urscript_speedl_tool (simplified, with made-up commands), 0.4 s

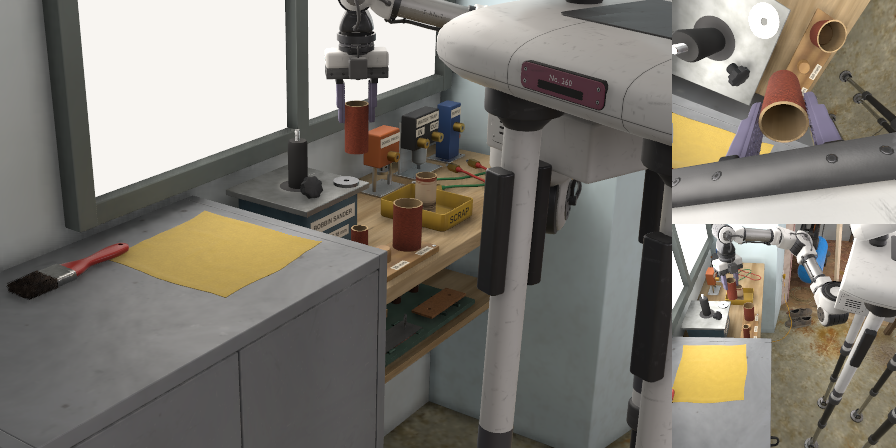R 38 528 1854, 1 100 0, 100 -1 6, 43. Base. Camera 815, 0 37 93, 100 0 0

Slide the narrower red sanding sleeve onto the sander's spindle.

speedl(in_tool([0.120, -0.170, -0.078, -0.02, 0.01, 0.02]), a=5)
rq_move(161)
set_base([0.000, 0.000, 0.000])
